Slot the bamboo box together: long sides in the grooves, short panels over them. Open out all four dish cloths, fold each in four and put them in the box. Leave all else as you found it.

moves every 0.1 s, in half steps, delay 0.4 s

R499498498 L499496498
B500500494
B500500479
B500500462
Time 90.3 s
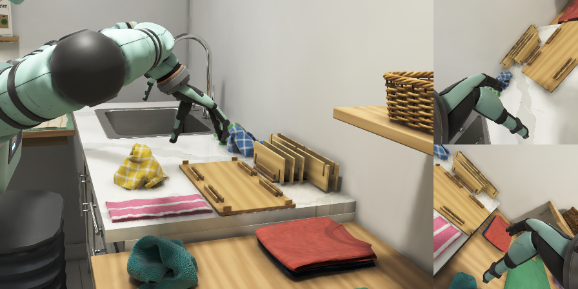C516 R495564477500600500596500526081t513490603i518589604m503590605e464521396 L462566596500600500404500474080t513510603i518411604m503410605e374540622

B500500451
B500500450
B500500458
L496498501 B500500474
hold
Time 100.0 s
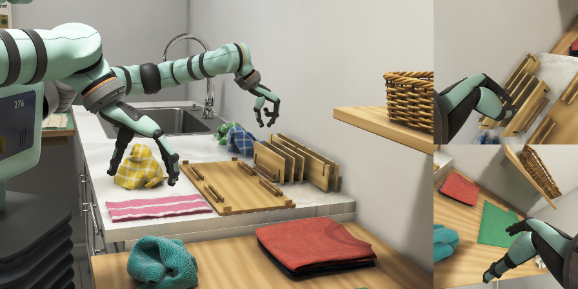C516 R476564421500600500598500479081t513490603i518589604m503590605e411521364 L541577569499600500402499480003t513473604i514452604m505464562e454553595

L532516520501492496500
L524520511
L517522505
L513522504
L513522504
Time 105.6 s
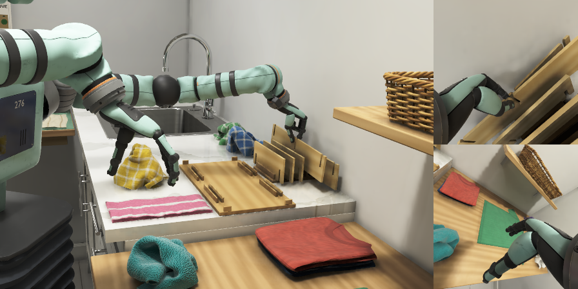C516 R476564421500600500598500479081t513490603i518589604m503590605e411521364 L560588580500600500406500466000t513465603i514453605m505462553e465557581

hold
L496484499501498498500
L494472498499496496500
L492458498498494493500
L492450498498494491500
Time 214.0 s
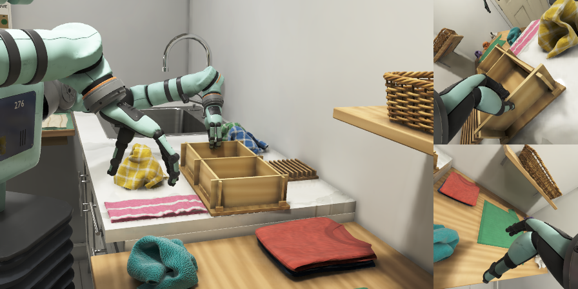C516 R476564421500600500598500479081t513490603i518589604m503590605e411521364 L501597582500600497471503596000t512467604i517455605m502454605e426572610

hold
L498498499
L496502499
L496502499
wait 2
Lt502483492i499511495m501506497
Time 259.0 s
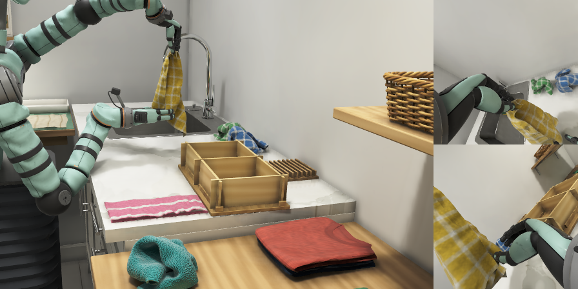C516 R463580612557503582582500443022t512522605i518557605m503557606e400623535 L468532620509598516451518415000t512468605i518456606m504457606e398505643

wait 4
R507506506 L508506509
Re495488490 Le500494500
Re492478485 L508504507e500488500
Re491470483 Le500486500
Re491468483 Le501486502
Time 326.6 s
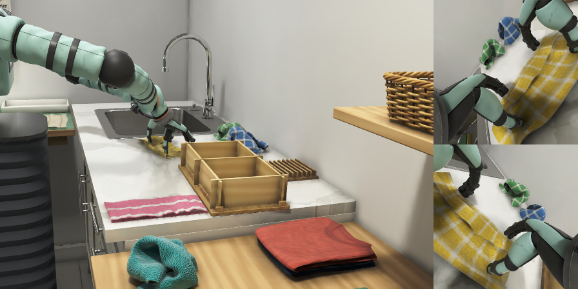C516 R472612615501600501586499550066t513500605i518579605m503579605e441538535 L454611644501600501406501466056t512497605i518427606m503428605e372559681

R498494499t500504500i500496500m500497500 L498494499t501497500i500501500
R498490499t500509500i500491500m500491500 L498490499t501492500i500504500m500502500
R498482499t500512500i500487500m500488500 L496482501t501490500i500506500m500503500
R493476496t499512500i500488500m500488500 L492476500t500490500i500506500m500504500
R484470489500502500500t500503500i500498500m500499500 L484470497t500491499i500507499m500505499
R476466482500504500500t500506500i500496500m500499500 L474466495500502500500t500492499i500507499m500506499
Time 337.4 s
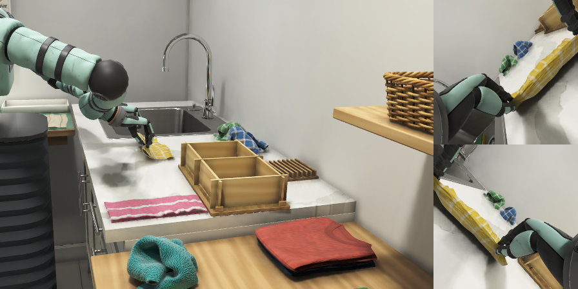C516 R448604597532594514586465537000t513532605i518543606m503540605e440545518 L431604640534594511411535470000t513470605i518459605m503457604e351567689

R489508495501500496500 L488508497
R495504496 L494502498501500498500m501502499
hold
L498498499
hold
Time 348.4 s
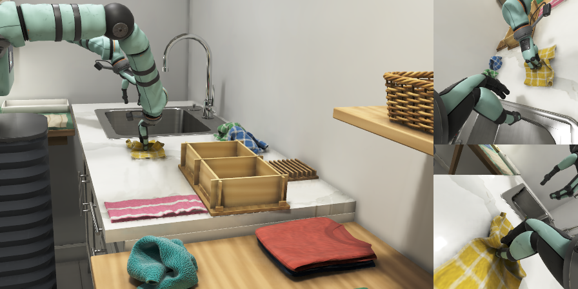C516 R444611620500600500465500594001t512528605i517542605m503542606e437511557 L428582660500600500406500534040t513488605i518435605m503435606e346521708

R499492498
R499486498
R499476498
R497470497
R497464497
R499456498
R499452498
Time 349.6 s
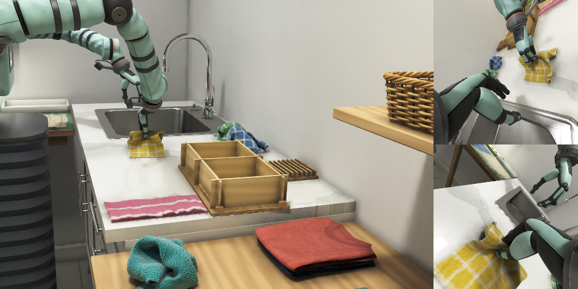C516 R444599620500600500465500594001t512529605i517542605m503542606e435498555 L428582660500600500406500534040t513488605i518435605m503435606e346521708

R505454489500510500500
R509456484499518502500
R511458483499522502500
R514458481500524500500
R513462483500522500500
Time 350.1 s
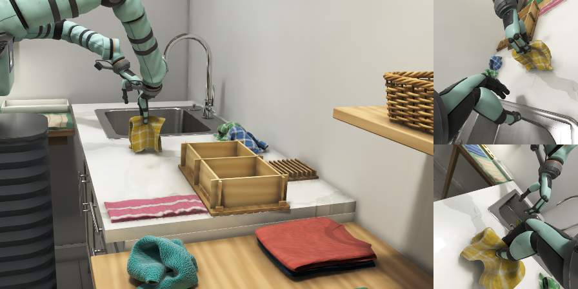C516 R445586619500600500468500595001t512529605i517542605m503542606e432488553 L428582660500600500406500534040t513488605i518435605m503435606e346521708

R508470486500516500500
R503482490500510500500
R502490494
hold
hold
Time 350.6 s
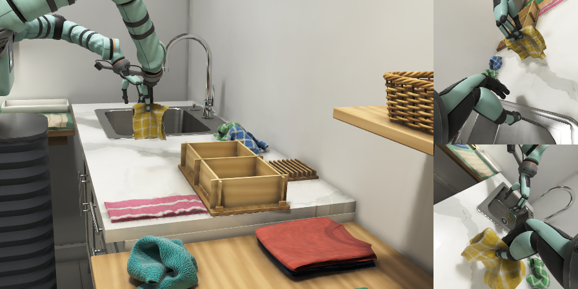C516 R448576615500600500488500599001t511529605i517542605m503542606e430478548 L428582660500600500406500534040t513488605i518435605m503435606e346521708

hold
hold
hold
hold
hold
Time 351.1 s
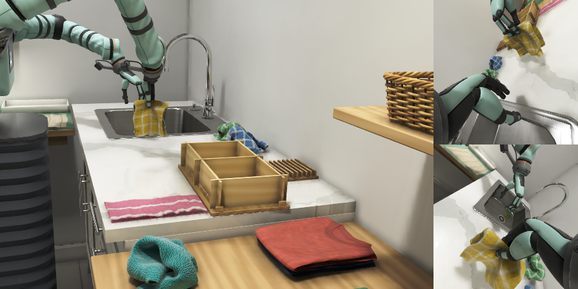C516 R449574614500600500491500600001t511529605i517542605m503542606e429477548 L428582660500600500406500534040t513488605i518435605m503435606e346521708

hold
hold
R502496486500508500500
R506496473500516500500
R512496460501524498500
R515494450501532498500
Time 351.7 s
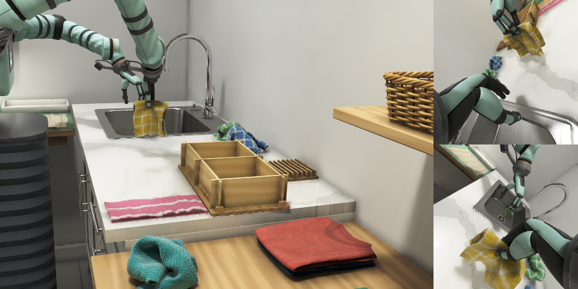C516 R449574614500600500491500600001t511529605i517542605m503542606e429477548 L428582660500600500406500534040t513488605i518435605m503435606e346521708

R514494446500536500500
R514494446500536500500
R514496446500534500500
R514496446500534500500
R514494446500534500500
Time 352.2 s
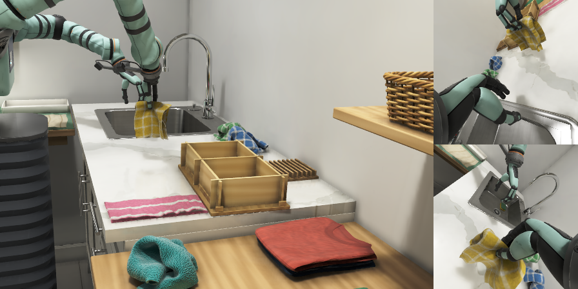C516 R452574605500600500512500599001t511529605i517542605m503542606e431475536 L428582660500600500406500534040t513488605i518435605m503435606e346521708

R516494446498536499500
R518496447498536501500
R518498447500534500500
R522502446500534500500
R525504443500536500500e504526443
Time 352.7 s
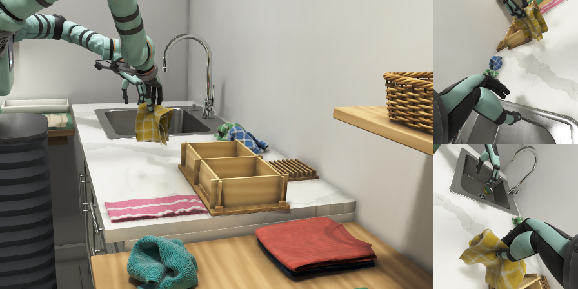C516 R456573591500600501545499589001t511529605i517542605m503542606e432476520 L428582660500600500406500534040t513488605i518435605m503435606e346521708

R527504443500536500500t503515496e505536435
R527504443500534500500e502538438
R527504443498534499500e499536446
R527502445498536499500e496534449
R527502445500536500500e495530461
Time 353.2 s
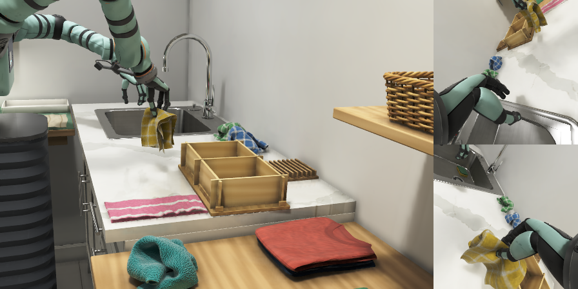C516 R462574576500600500572500569000t511529605i517541605m503542606e432481504 L428582660500600500406500534040t513488605i518435605m503435606e346521708

R526504447500534500500
R530508463500526500500
R535512481498518501500
R542516498497510503500
R547518512499502504500
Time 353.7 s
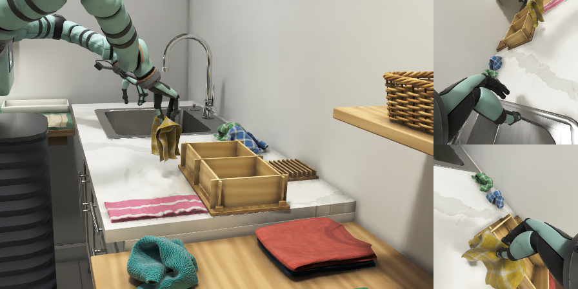C516 R470576560499600500591501541000t510529605i517542605m503542606e431489491 L428582659500600500406500534040t513488605i518435605m503435606e346521708

R545520517498500506500
R544520515498500506500
R544516515499500504500e519526528
R542514514499500504500e520532531
R542514512499500504500
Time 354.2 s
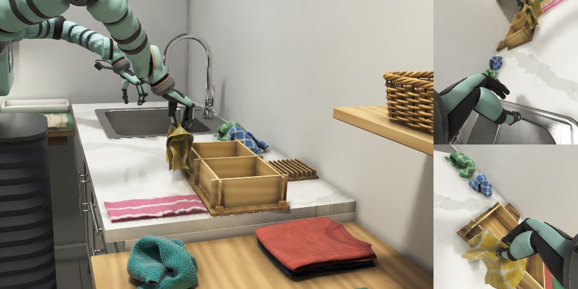C516 R482581558496600499595504530000t510529605i517542605m503542606e435492498 L428582659500600500406500534040t513488605i518435605m503435606e346521708

R542514514499500504500 L498498499
R542514514499500504500
R540514514497500503500
R533510510
R521506506499500502500
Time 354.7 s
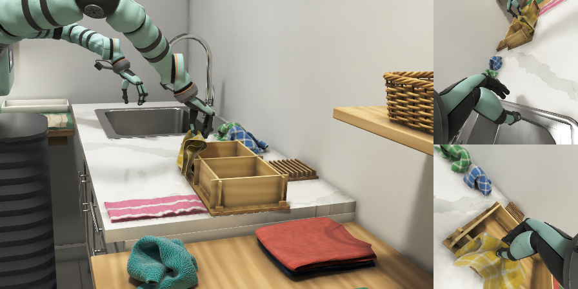C516 R494586562490599497595510530000t510529605i517542605m503542606e440499507 L428582659500600500406500534040t513488605i518435605m503435606e346521708

R510502503
R500498500
hold
hold
hold
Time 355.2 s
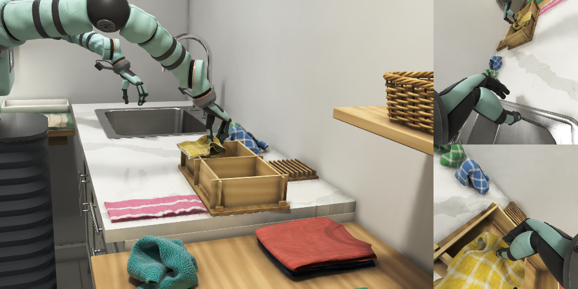C516 R503590565486599496594515530000t510529605i517542605m503542606e443505513 L428582660500600500406500534040t513488605i518435605m503435606e346521708

hold
R504500501
R508504502501500498500
R513508504
R519512508501500496500
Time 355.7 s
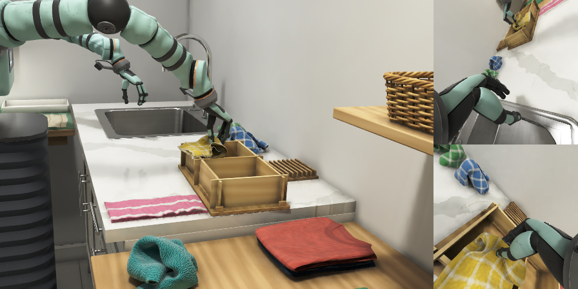C516 R503590565487599496594514530000t510529605i517542605m503542606e442505513 L428582660500600500406500534040t513488605i518435605m503435606e346521708

R521512508
R518510509501500496500
R517514507
R515514506501500496500
R510516503502500494500
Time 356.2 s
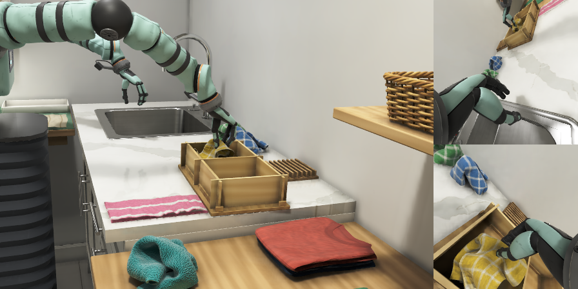C516 R508593566488599496595512530000t510529605i517542605m503542606e444510517 L428582660500600500406500534040t513488605i518435605m503435606e346521708

R504518501502500494500
R500520500501500496500
R500520500503500497500
R498520499503500497500
R496518499501500496500e500510513
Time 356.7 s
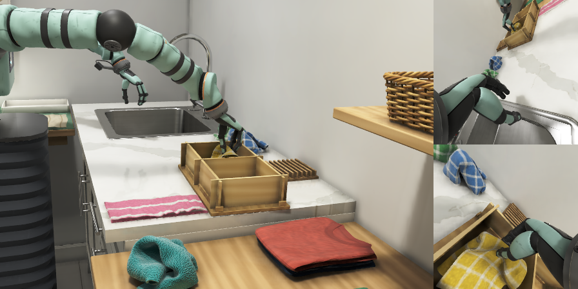C516 R512598568492600497595509530000t510529605i517542605m503542606e444516520 L428582660500600500406500534040t513488605i518435605m503435606e346521708

R499514498
R499508498501500498500
hold
R496498499
hold
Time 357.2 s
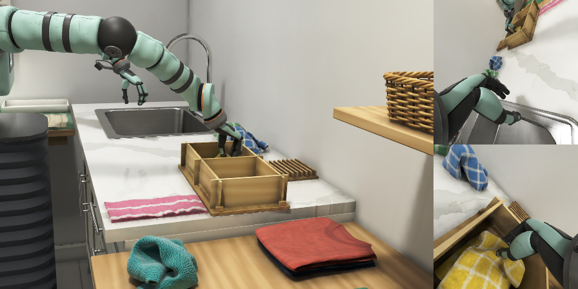C516 R513604568495600498595506530000t510529605i517542605m503542606e444519522 L428582660500600500406500534040t513488605i518435605m503435606e346521708

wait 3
R496496499
hold
R496496499
hold
hold
R496498499501500498500m501495497
R494498498t503510497i500497499m501499498
R492498498501500496500t503502498i501505500m500506499
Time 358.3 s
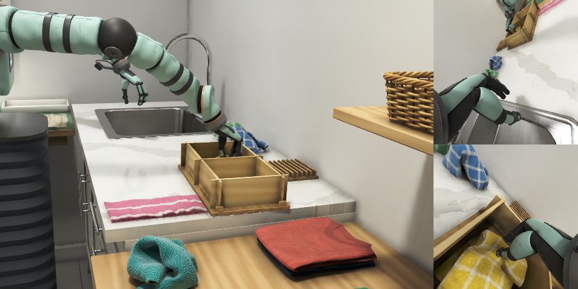C516 R513605568495600499595505530000t510529605i517542605m503542606e444519522 L428582660500600500406500534040t513488605i518435605m503435606e346521708

R492498498502500494500t502496499i501512500m500510499
R493498496502500494500t502495499i501513500m500510499
R493494496t501494500i500508500m500507500
R494486498503500497500t500497500m500503500
R496478499502500494500i500499500
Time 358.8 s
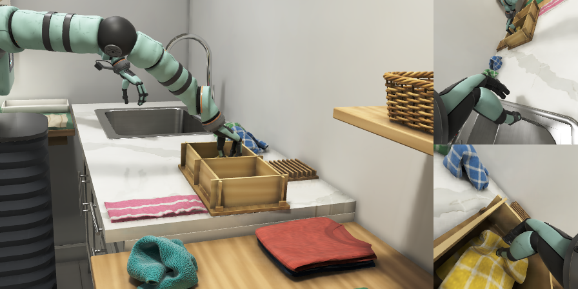C516 R512605568498600499595502531005t512530604i518546605m503548605e444518522 L428582660500600500406500534040t513488605i518435605m503435606e346521708

R496474499501500496500
R497472497501500496500m500499500
R497464497
R496456499501500496500
R496446499501500496500e495462490
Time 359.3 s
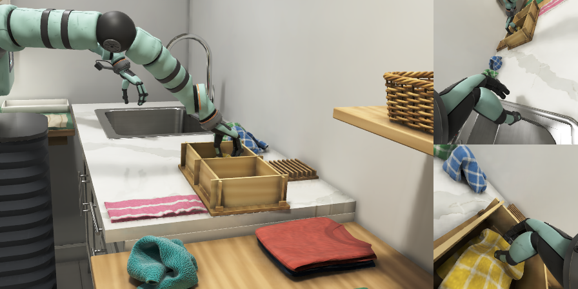C516 R511601568502600501595498530017t513525604i518554605m503554605e444515519 L428582660500600500406500534040t513488605i518435605m503435606e346521708

R494436498501500496500e493456489
R495432496501500496500e491458483
R496434499503500497500e490462485
R496448499e490468491
R497460497501500498500
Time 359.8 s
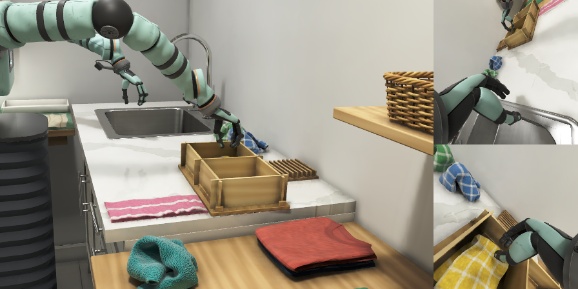C516 R511589568506600502595494530016t513524604i518553605m503553605e443505515 L428582660500600500406500534040t513488605i518435605m503435606e346521708

R496478499
hold
hold
hold
hold
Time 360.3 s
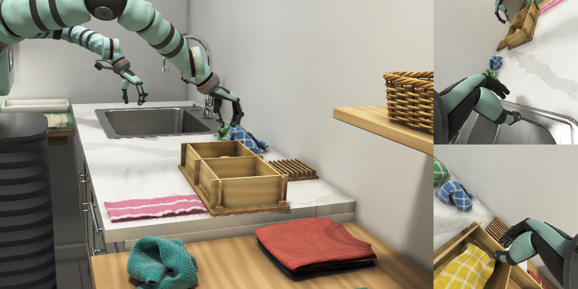C516 R511577568508600503595492530016t513524604i518553605m503553605e441498512 L428582660500600500406500534040t513488605i518435605m503435606e346521708

R495488511501498496500t500494500i500507500m500507500 L499488502496498501500t500495500i500505500m500505500
R493480525502496494500t500489500i500512500m500512500 L503476505489494503500
R489470538503492490500t500487500i500513500m500513500 L506466508482490505500t500498500i500501500m500501500
R485462550505488489500 L507458511477488506500t500495499i500502500m500502499
R484462554505488489500 L509454511477488506500t500498500i500501500m500501500
R484462554505488489500 L509454511476488505500t500496500i500503500m500502500
R485462552505488489500 L509454511476488505500t500501500i500501500m500500501
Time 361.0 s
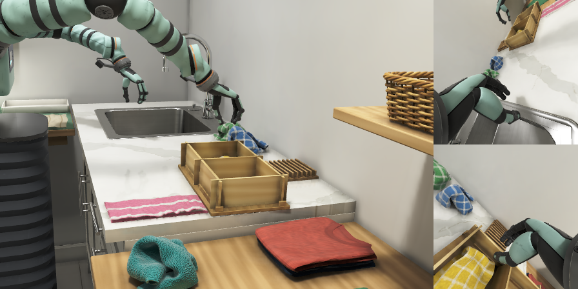C516 R510574572511599504594488532032t513517604i518562605m503562605e441496513 L429579660499600494405500531033t513484605i518439605m503439606e345519708

R487462550506488487500 L507456511476488505500t500501500m500499500
R491464545508488488500 L507458511476488503500i500499500
R494470540508490488500 L507462511477490501500m500500499
R499474537508492488500e503506518 L506464508475490501500
R502476536508492486500 L506464508474490503500
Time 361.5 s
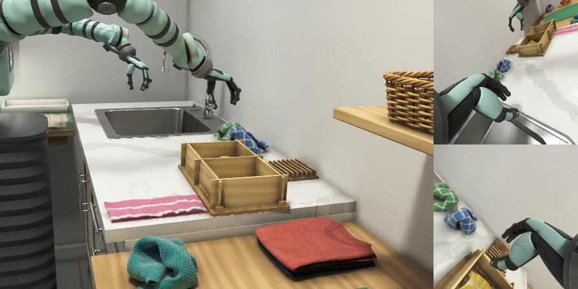C516 R507564587521597510588477542045t512511604i518567605m503568605e441495517 L432567663494596471402500519029t513481605i518440605m503440606e343516708

R501474534508492486500 L505462510474490503500
R501474534510492486500 L505464510475490501500
R502476534510490486500 L506464508475490501500
R501476534508492488500 L507466506475490501500
R500480527507494490500 L505470506479492500500
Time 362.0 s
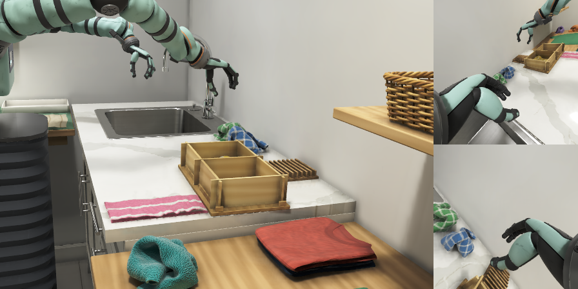C516 R508557599532593519580463548045t512511604i518568605m503568605e441496520 L434556665496586448400501509030t513482605i518439605m503439605e341516709

R501486519507494492500 L501478504485494500500
R498492508 L500488500
hold
L499496496500500500500
hold
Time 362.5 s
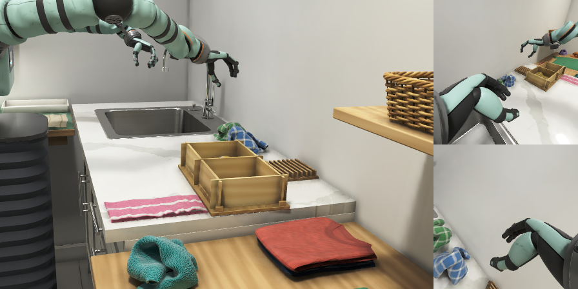C516 R509551609540587528571451550045t512511604i518568605m503568605e443501522 L436548668500572431400500500030t513482605i518439605m503439605e340517709

hold
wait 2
R501498496
hold
hold
R497496497
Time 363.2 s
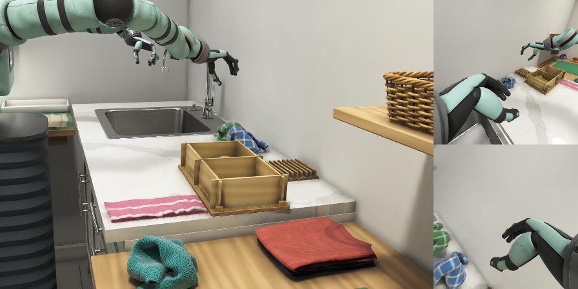C516 R509550610541587529570450550045t512511604i518568605m503568605e443501522 L437547668500571429400500500030t513482605i518439605m503439605e340517709

hold
R499500498 L497500497
R499512498e508542494 L499512498e504528501
R498528499e513578485 L501528498e506554502
R501546498e513596485 L501542498499500502500e507566504
R501550496500500500500e512598487 L501548498e505568504
R499550496e512594489 L499548498e505568504
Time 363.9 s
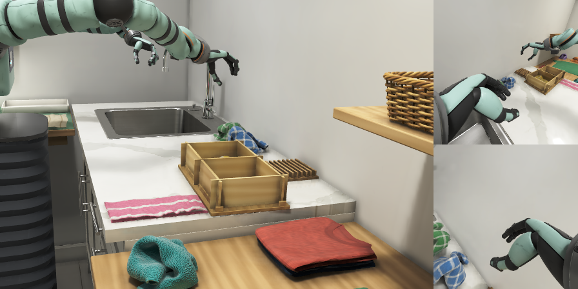C516 R509551610541586529570450550045t512511604i518568605m503568605e443505521 L436547668501571429400500500030t513482605i518439605m503439605e340519709

R499540498e511582493 L499540498e505560504
R497540497e510578495 L497540497e505556504
R497536497e509574497 L497536497e505552504
R498534499e509572498 L499534498e505552504
R499536498e508572500 L499534498e505552504
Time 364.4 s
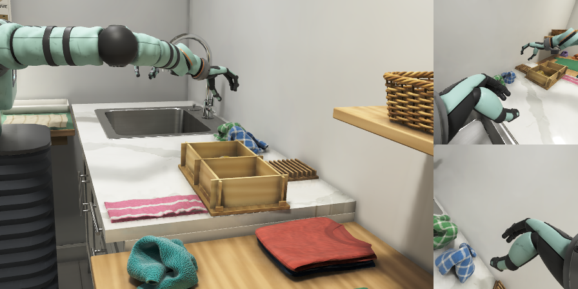C516 R510565609540587529571451550045t512511604i518568605m503568605e446530517 L437561668500570429400499499030t513482605i518439605m503439605e341537710

R499534498e508570500 L499534498e505548504
R499530498e508574500 L497532497e505546506
R497524497e508578500 L495526496e505546506
R497512497e505566504 L497510497e505538504
R497498497e501540504 L497498497501500498500e504520501
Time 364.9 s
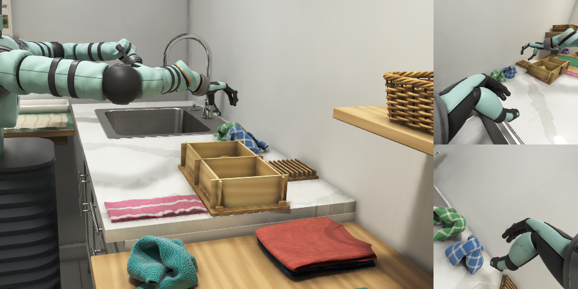C516 R510576609540587529571451550045t512511604i518568605m503568605e449550515 L437572668500571429400499499030t513482605i518439605m503439605e341550711

R494492498501500498500
hold
hold
R501502498
R504502501499502502500
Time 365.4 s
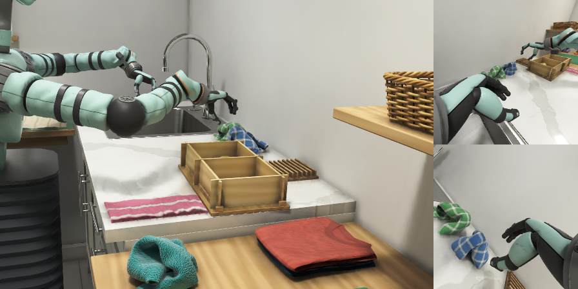C516 R509580609540587529571450550045t512511604i518568605m503568605e450563515 L437577668501571429400500499030t513482605i518439605m503439605e341557712

R505504510498504506500
R508508521495508509500
R513512533492514514500
R517516541489518517500
R519516543489518517500
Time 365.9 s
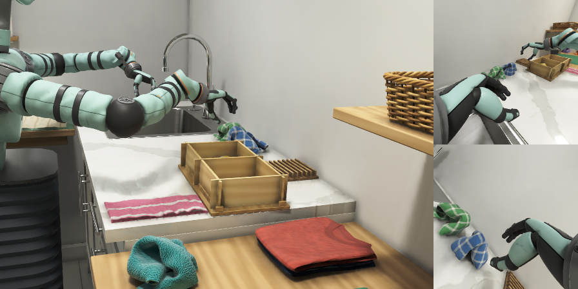C516 R510581610540587528572451550045t512511604i518568605m503568605e450563517 L436577667501571429400500499030t513482605i518439605m503439605e341557712

R517516541491516518500
R513516533492514514500
R510518524493510508500
R505522512496506505500
R501524504
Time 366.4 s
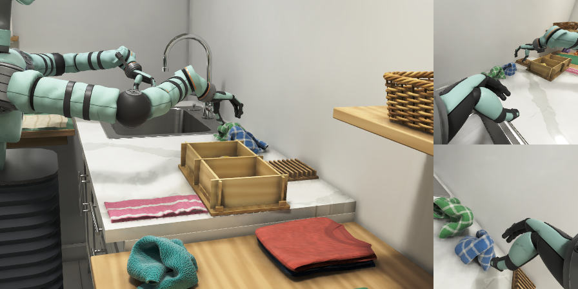C516 R514585620529594516584467543045t512511604i518568605m503568605e450560537 L436577668501571429400500499030t513482605i518439605m503439605e341557712

R500524500
R500526500
R500526500
R500524500
R498526499
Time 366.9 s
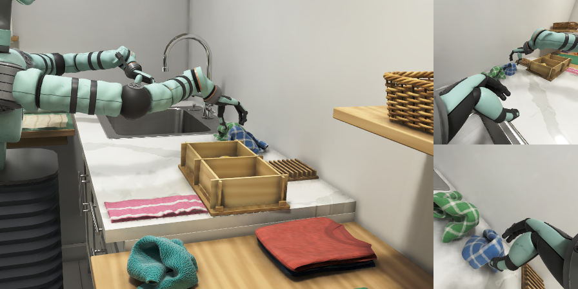C516 R516592625523597510589475538045t512510604i518568605m503568605e448561546 L436577668501571429400500499030t513482605i518439605m503439605e341557712

R498524499 L499496498
R498516499
R499510498
hold
R499498498
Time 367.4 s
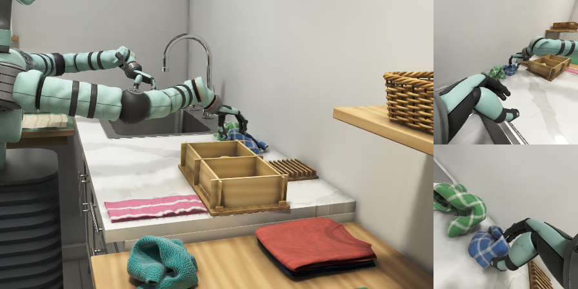C516 R517600626523597510589475538045t512510604i518568605m503568605e447564548 L436577668501571429400500499030t513482605i518439605m503439605e341557712

hold
hold
Rt500505500i500495500m500496500
Rm500495500
Rt500505500i500495500
